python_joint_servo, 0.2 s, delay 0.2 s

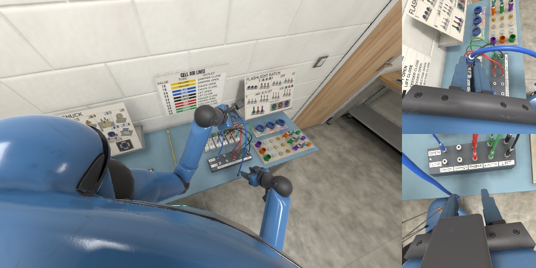R joints -4 -15 129 22 -86 -37, 416 -109 1033, 40 40 -82, 71 -70 0, 45. L joints -17 16 137 9 -101 138, 536 44 1270, 70 -36 -62, -70 -54 -47, 12. Torso joints 818. Base. Head 22 55. Camera 97 27 1733, 53 21 -82, 37 -93 0
right.servo_j([-0.068, -0.267, 2.252, 0.386, -1.506, -0.653])
right.gripper.move(0.045)
left.servo_j([-0.291, 0.275, 2.385, 0.152, -1.760, 2.407])
left.gripper.move(0.012)
torso.move(0.818)
base.move(0.000, 0.000, 0.000)
head.move(0.383, 0.959)

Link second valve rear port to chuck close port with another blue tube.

right.servo_j([-0.071, -0.267, 2.253, 0.384, -1.505, -0.651])
left.servo_j([-0.395, 0.306, 2.356, 0.033, -1.767, 2.481])
left.gripper.move(0.000)
head.move(0.382, 0.959)
